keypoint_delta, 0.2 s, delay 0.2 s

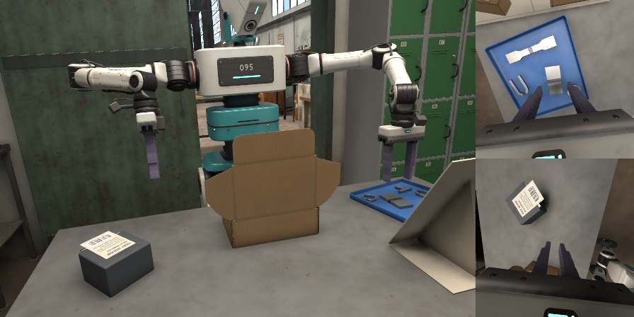R -250 278 845, 6 96 -26, -20 27 94, 22. L 487 368 957, 0 100 0, -97 0 -23, 65. Base. Camera 460, -2 28 96, 100 6 0

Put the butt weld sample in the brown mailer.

R500500500501501500500500500 L500560504500500501501500498 B500500500
